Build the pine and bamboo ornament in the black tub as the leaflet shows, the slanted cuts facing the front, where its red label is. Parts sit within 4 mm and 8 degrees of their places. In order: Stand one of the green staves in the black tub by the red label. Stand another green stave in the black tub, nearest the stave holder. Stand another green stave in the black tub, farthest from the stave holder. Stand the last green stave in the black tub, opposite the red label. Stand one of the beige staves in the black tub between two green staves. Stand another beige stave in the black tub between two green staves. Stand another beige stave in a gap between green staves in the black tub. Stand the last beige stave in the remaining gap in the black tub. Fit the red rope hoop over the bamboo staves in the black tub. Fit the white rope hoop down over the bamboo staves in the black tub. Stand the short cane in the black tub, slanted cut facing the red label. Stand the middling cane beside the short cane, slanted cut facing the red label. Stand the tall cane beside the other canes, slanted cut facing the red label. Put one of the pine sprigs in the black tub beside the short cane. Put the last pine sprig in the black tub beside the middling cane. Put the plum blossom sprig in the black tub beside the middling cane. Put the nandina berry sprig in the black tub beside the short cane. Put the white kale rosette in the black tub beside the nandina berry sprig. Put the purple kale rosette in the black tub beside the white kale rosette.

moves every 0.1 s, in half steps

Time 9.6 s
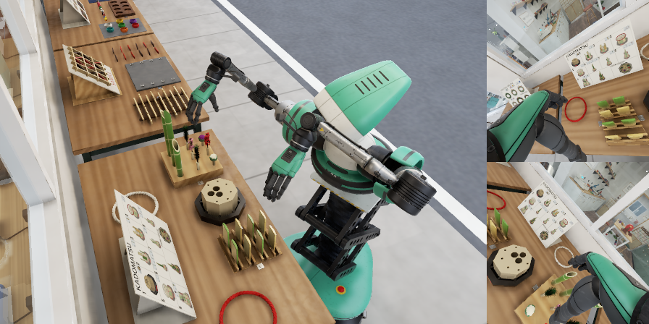C542 R459722563500600501429501429096t515488623i521606624m504606625r487607622l472604602e516734621 L524713459500600499571500570096t515512623i521394624m504394625r487393622l472396602e607685424

hold
R502494500 L502494500e496504498
R502482502e487500492 L502480502e489506495
R502466502e481492488 L502464502e484500496
R502452502498500502500e479478488 L504452502498500502500e484490500
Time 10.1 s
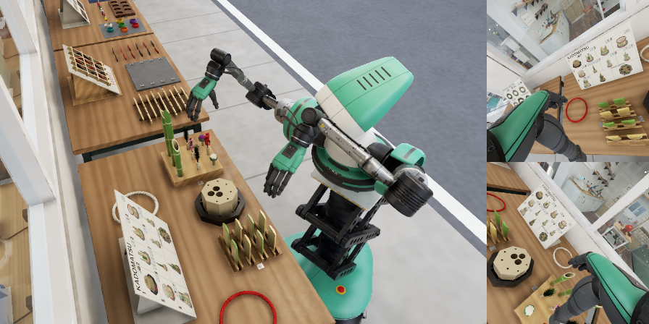C542 R459717563500600500429500429096t515488623i521606624m504606625r487607622l472604602e514733620 L525708459500600499571500571096t515512623i521394624m504394625r487393622l472396602e605685424

R504446502e483468488 L504446502e486486502
R504448502e489462493 L502450502e489480505
R500454500e494458497 L500456500e493474507
R498460498e496460498 L500460500e497476506
R498460498e496462498 L500458500e495476506
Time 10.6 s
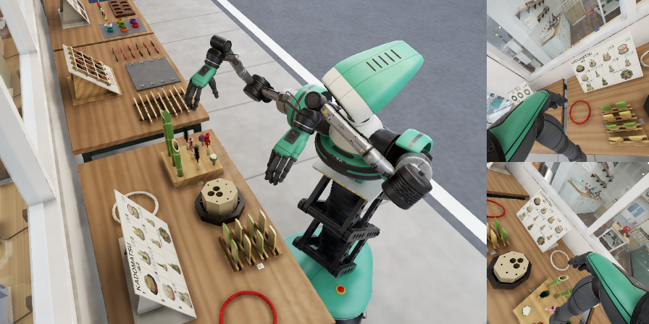C542 R459705564499600500429499429096t515488623i521606624m504606625r487607622l472604602e511724618 L525695460500600499571501570096t515512623i521394624m504394625r487393622l472396602e602679425

R500456500e496460498 L500458500e495474507
R500460500e498462498 L498462500e497476506
R500462500e498462498 L498464498e495478506
R500460498e498462498 L498460498e495478506
R498460498e496462496 L498460498e493482507
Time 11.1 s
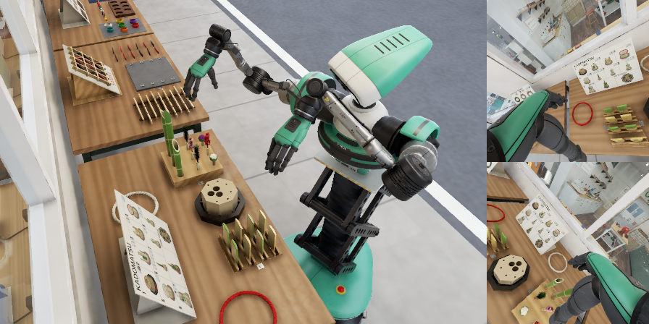C542 R459694563499600500429500429096t515488623i521606624m504606625r487607622l472604602e510714617 L525685459500600499571501571096t515512623i521394624m504394625r487393622l472396602e601673427

R498466498502500500500e495468491 L498466498502500498500e489488507
R498476498e497478492 L498478498e490496503
Re495494489 Le488508501
R500500500500500498500
R500502500
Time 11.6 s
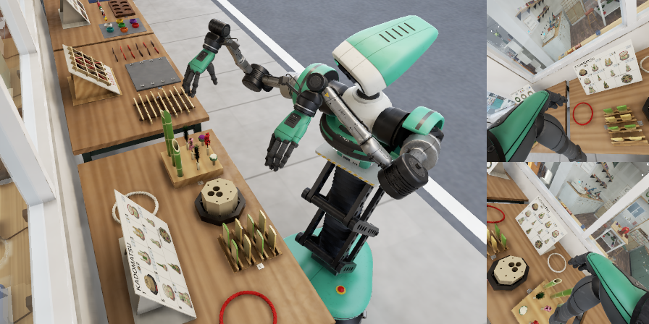C542 R459691563500600501429501430096t515488623i521606624m504606625r487607622l472604602e509710615 L525681459501600500571500571096t515512623i521394624m504394625r487393622l472396602e599673428

hold
hold
B500499499
B500494491
B500484475
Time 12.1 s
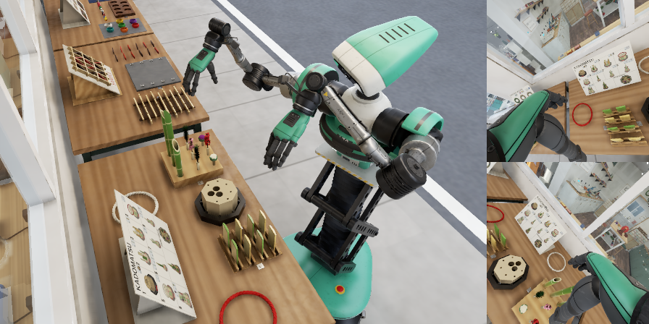C542 R459690566500600501428501431096t515488623i521606624m504606625r487607622l472604602e509709617 L523681461500600500572500569096t515512623i521394624m504394625r487393622l472396602e597673428

B499472458
L491500511 B498463444
B498457435
B498454431
B498456433
